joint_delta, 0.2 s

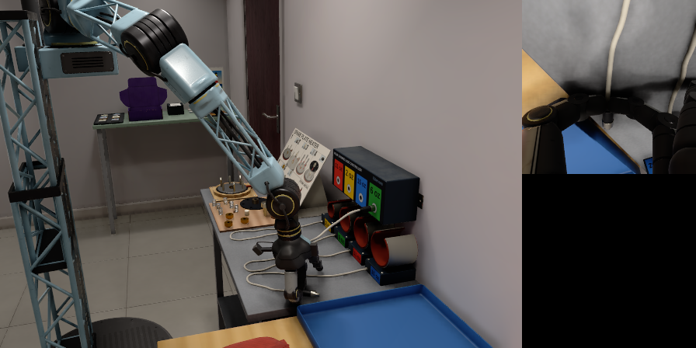R joints 71 96 29 63 -53 27 -78, 533 -605 -6, 15 -2 -99, 61 79 8, 0, tips 0 -14 156, 30 116 165, 0 7 157, -30 119 162. Torso joints 908. Camera 98 -1534 668, 32 89 -32, 94 -35 -2

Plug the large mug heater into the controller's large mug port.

R500501501499500500499500t500513494i500494504m500481489r500492506
